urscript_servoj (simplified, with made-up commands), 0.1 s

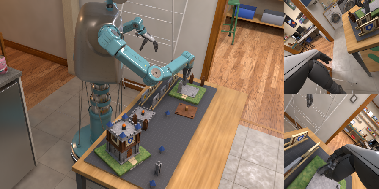R joints 59 27 -55 81 68 -63 -20, 559 -89 99, 0 2 -100, 52 86 2, 22, tips 15 29 124, 24 67 125, 6 66 125. L joints -4 36 1 144 26 -93 28, 353 284 107, -4 0 -100, -100 0 4, 96, tips 15 12 123, 21 -106 124, 4 -106 125. Torso joints 337. Base. Camera 52 -1659 1059, 12 81 -57, 99 -9 7
right: servoj([1.0374, 0.4657, -0.9536, 1.4126, 1.1808, -1.1017, -0.3424])
right: rq_move(196)
right: set_thumb([0.015, 0.029, 0.124])
right: set_index([0.024, 0.067, 0.125])
right: set_middle([0.006, 0.066, 0.125])
left: servoj([-0.0732, 0.6358, 0.0165, 2.5119, 0.4489, -1.6239, 0.4919])
left: rq_move(0)
left: set_thumb([0.015, 0.012, 0.123])
left: set_index([0.021, -0.106, 0.124])
left: set_middle([0.004, -0.106, 0.125])
set_torso([0.337])
set_base([0.000, 0.000, 0.0000])

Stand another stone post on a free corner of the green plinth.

right: servoj([1.0367, 0.4660, -0.9531, 1.4128, 1.1810, -1.1005, -0.3431])
right: rq_move(173)
right: set_thumb([0.015, 0.024, 0.124])
right: set_index([0.024, 0.070, 0.125])
right: set_middle([0.006, 0.070, 0.125])
set_base([0.000, 0.000, 0.0002])
